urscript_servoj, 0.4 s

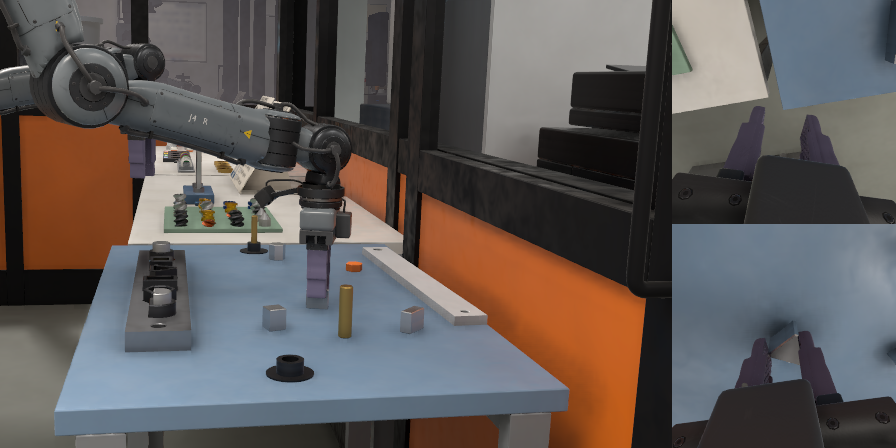R joints 18 -6 -14 63 10 -82 32, 518 -126 31, 0 0 -100, -45 -89 0, 29. L joints -11 -5 24 117 0 -106 -55, 330 376 151, 0 0 -100, -52 -86 0, 37. Torso joints 588. Base. Camera 100 -1255 333, 36 92 -17, 93 -36 3
servoj([0.3178, -0.1023, -0.2364, 1.0999, 0.1670, -1.4306, 0.5568]) # right
rq_move(176) # right
servoj([-0.1841, -0.0904, 0.4213, 2.0495, -0.0086, -1.8450, -0.9648]) # left
rq_move(156) # left
set_torso([0.588])
set_base([0.000, 0.000, 0.0000])

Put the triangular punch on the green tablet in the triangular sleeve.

servoj([0.2385, -0.0766, -0.3026, 1.3073, 0.1636, -1.5567, 0.5328]) # right
rq_move(204) # right
servoj([-0.1852, -0.0908, 0.4225, 2.0506, -0.0087, -1.8453, -0.9660]) # left
set_base([0.000, 0.000, -0.0001])
